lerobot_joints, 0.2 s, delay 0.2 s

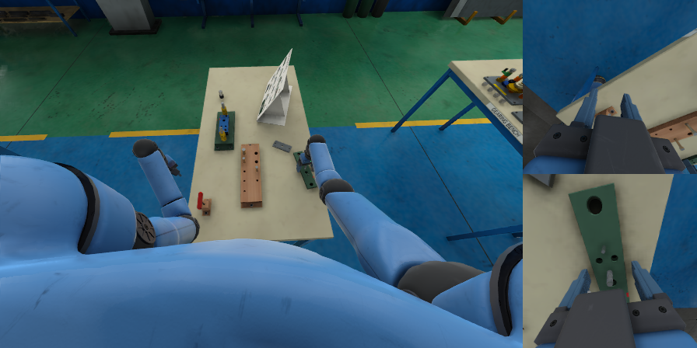R joints -6 38 37 0 -75 -16, 623 -155 24, -1 0 -100, 39 -92 0, 76. L joints 40 10 102 0 -112 19, 393 478 144, 0 0 -100, 85 -52 0, 44. Torso joints 828. Base. Camera 94 11 875, 46 8 -88, 16 -99 0
{"right_j1.pos": -6.4, "right_j2.pos": 37.7, "right_j3.pos": 36.7, "right_j4.pos": 0.0, "right_j5.pos": -74.8, "right_j6.pos": -16.4, "right_grip.pos": 81, "left_j1.pos": 40.0, "left_j2.pos": 10.2, "left_j3.pos": 102.0, "left_j4.pos": 0.1, "left_j5.pos": -112.2, "left_j6.pos": 18.7, "left_grip.pos": 47, "t1.pos": 828.2, "forward.pos": 0.0, "left.pos": 0.0, "turn_left.pos": 0.0}

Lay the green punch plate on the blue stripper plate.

{"right_j1.pos": -6.4, "right_j2.pos": 38.7, "right_j3.pos": 33.0, "right_j4.pos": 0.0, "right_j5.pos": -71.5, "right_j6.pos": -16.4, "right_grip.pos": 48, "left_j1.pos": 40.0, "left_j2.pos": 10.2, "left_j3.pos": 102.0, "left_j4.pos": 0.1, "left_j5.pos": -112.2, "left_j6.pos": 18.7, "left_grip.pos": 47, "t1.pos": 828.2, "forward.pos": 0.0, "left.pos": 0.0, "turn_left.pos": 0.0}
